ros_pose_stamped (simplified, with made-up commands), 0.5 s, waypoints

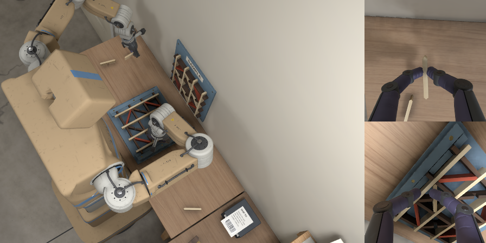R 300 -87 930, 4 5 -100, -61 79 2, 13, tips 0 -15 145, 0 14 146. L 438 347 923, 17 2 -99, 7 -100 -1, 1, tips 0 9 145, 0 -9 146. Base. Camera -19 -474 2444, 28 25 -93, 83 -55 10
right_pose: {position: {x: 0.3002, y: -0.0869, z: 0.9296}, orientation: {x: -0.321, y: 0.946, z: 0.019, w: 0.028}}
right_gripper: {position: 0.0128}
right_thumb: {thumb_x: 0.0000, thumb_y: -0.0151, thumb_z: 0.1452}
right_index: {index_x: 0.0000, index_y: 0.0143, index_z: 0.1460}
left_pose: {position: {x: 0.4384, y: 0.3470, z: 0.9232}, orientation: {x: -0.996, y: -0.036, z: -0.085, w: 0.008}}
left_gripper: {position: 0.0014}
left_thumb: {thumb_x: 0.0000, thumb_y: 0.0093, thumb_z: 0.1452}
left_index: {index_x: 0.0000, index_y: -0.0088, index_z: 0.1463}
base: {forward: 0.0000, left: 0.0000, turn_left: 0.000}

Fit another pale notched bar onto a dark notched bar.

right_pose: {position: {x: 0.2868, y: -0.1842, z: 0.9350}, orientation: {x: -0.142, y: 0.989, z: 0.000, w: 0.035}}
right_gripper: {position: 0.0163}
right_thumb: {thumb_x: 0.0000, thumb_y: -0.0168, thumb_z: 0.1460}
right_index: {index_x: 0.0000, index_y: 0.0158, index_z: 0.1470}
left_pose: {position: {x: 0.3982, y: 0.2557, z: 0.9332}, orientation: {x: -0.983, y: -0.161, z: -0.081, w: 0.027}}
left_gripper: {position: 0.0000}
left_thumb: {thumb_x: 0.0000, thumb_y: -0.0104, thumb_z: 0.1342}
left_index: {index_x: 0.0000, index_y: 0.0211, index_z: 0.1281}
